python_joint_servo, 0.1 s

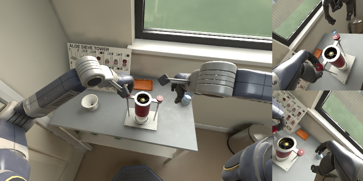R joints 63 99 -79 135 67 -86 83, 385 -195 286, 0 1 -100, 99 -17 0, 44, tips 15 17 125, 23 77 126, 6 76 125, -10 40 66, -21 39 60. L joints 30 67 -72 111 55 -81 27, 442 9 243, 1 0 -100, -72 70 0, 19, tips 15 -30 124, 20 -67 125, 4 -62 124, -10 -40 63, -21 -39 56. Torso joints 608. Base. Head -5 52. Camera 109 -7 683, 62 -5 -79, -9 -100 0
right.servo_j([1.101, 1.723, -1.379, 2.350, 1.174, -1.507, 1.450])
right.gripper.move(0.044)
right.move_thumb(0.015, 0.017, 0.125)
right.move_index(0.023, 0.077, 0.126)
right.move_middle(0.006, 0.076, 0.125)
right.move_ring(-0.010, 0.040, 0.066)
right.move_little(-0.021, 0.039, 0.060)
left.servo_j([0.532, 1.165, -1.262, 1.936, 0.966, -1.405, 0.464])
left.gripper.move(0.019)
left.move_thumb(0.015, -0.030, 0.124)
left.move_index(0.020, -0.067, 0.125)
left.move_middle(0.004, -0.062, 0.124)
left.move_ring(-0.010, -0.040, 0.063)
left.move_little(-0.021, -0.039, 0.056)
torso.move(0.608)
base.move(0.000, 0.000, 0.000)
head.move(-0.089, 0.900)

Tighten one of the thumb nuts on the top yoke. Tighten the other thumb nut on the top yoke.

right.servo_j([1.107, 1.723, -1.376, 2.352, 1.176, -1.506, 1.447])
right.move_thumb(0.016, 0.017, 0.124)
right.move_index(0.023, 0.076, 0.126)
right.move_middle(0.006, 0.077, 0.125)
right.move_ring(-0.010, 0.041, 0.066)
left.servo_j([0.557, 1.167, -1.238, 1.873, 1.135, -1.346, 0.168])
left.gripper.move(0.005)
left.move_thumb(0.021, -0.075, 0.099)
left.move_index(0.020, -0.040, 0.114)
left.move_middle(0.005, -0.043, 0.115)
left.move_ring(-0.010, -0.041, 0.060)
left.move_little(-0.021, -0.039, 0.054)
